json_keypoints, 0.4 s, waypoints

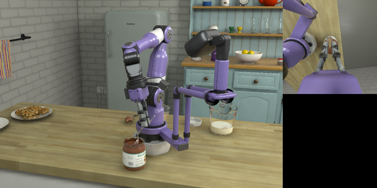R 90 147 1091, -16 16 -97, 73 68 -1, 9. Camera 473 1011 1456, -38 -88 -28, -92 39 0
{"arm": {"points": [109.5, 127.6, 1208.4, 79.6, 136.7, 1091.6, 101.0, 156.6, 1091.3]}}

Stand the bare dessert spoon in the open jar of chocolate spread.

{"arm": {"points": [117.1, 118.4, 1168.9, 87.1, 134.8, 1053.5, 101.6, 148.5, 1053.4]}}
